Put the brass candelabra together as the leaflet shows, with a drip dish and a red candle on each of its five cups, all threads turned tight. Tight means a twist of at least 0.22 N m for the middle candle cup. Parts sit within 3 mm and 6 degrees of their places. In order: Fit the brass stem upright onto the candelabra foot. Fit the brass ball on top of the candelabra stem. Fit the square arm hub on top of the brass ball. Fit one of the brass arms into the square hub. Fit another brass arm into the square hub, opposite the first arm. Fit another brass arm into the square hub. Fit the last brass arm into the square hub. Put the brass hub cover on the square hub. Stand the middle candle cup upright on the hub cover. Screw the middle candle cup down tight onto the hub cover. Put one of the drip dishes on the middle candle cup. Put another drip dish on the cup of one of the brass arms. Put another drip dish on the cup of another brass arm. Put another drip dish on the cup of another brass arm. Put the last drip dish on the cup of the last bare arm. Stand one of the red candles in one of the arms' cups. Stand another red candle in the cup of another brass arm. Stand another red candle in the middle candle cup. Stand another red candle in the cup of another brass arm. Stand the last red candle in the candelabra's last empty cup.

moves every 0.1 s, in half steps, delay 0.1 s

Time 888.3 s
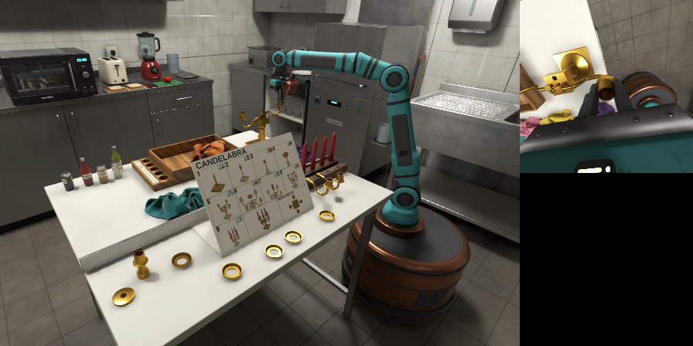C528 R529613660501600501577498564028

R503510500
R503510500
R503508500
R503510500
R503510500
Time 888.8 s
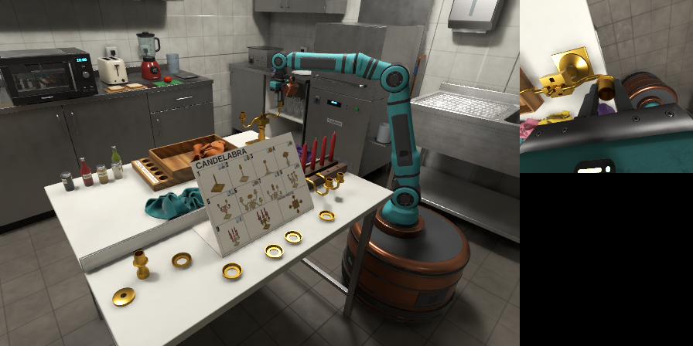C528 R529616660501600501577498564028

R503510500
R503510500
R503508500
hold
hold
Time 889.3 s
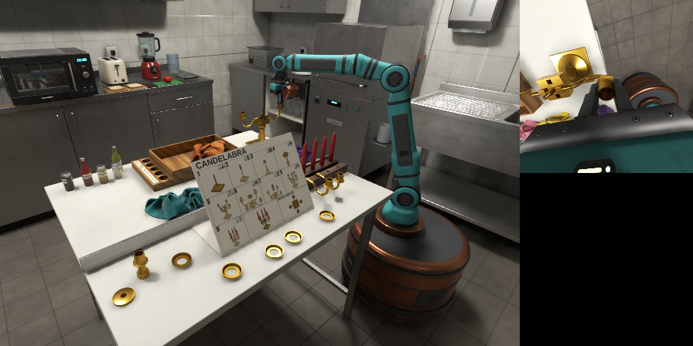C528 R529619660501600501577499564028

hold
R500502500501500498518
hold
hold
R503496500
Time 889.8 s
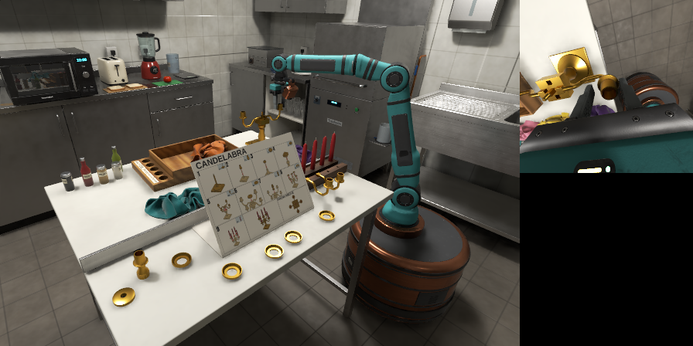C528 R529619660501600501577498564046

R504494498
R503484500
R503472500
R504460495
R509454486500502500500
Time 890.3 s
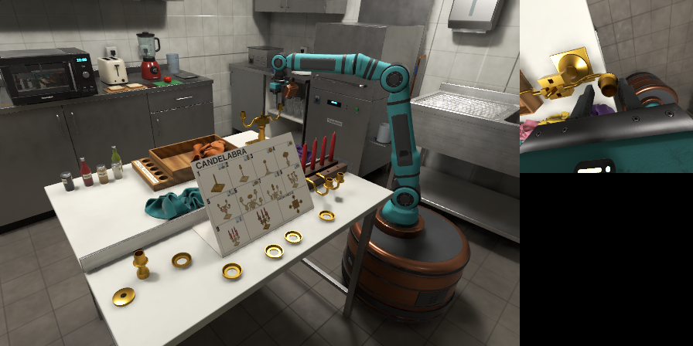C528 R529617660501600501577498564046

R516462461500506500500
R529472433499512502500
R540484399499518502500
R550488377499524502500
R554490361499530502500
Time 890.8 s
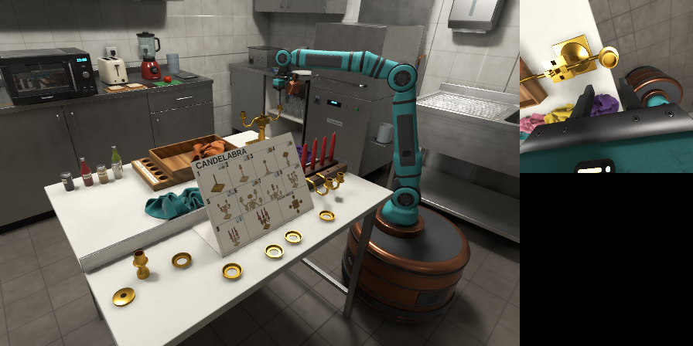C528 R533611648501600501582499558046

R557492355497534501500
R559494353497538501500
R558496354497542501500
R558496353499546502500
R558498353499548504500
